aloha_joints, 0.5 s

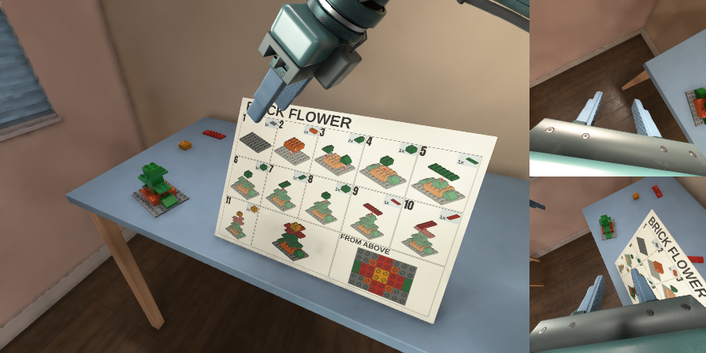R joints 120 45 -79 113 -77 79 35, 426 -89 312, 45 38 -81, 63 -77 -1, 46. L joints 74 66 -51 86 -111 89 25, 555 466 158, 46 9 -88, 19 -98 0, 52. Torso joints 255. Base. Head -11 35. Camera 115 -18 420, 80 -16 -57, -20 -98 0
[1.293, 1.147, -0.888, 1.500, -1.941, 1.550, 0.430, 0.48, 2.100, 0.789, -1.387, 1.977, -1.339, 1.384, 0.614, 0.42, 0.255, 0.000, 0.000, 0.000, -0.199, 0.612]

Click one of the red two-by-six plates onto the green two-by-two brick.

[1.292, 1.149, -0.887, 1.501, -1.940, 1.548, 0.430, 0.48, 2.101, 0.787, -1.387, 1.977, -1.339, 1.385, 0.615, 0.42, 0.255, 0.006, 0.071, -0.243, -0.197, 0.611]
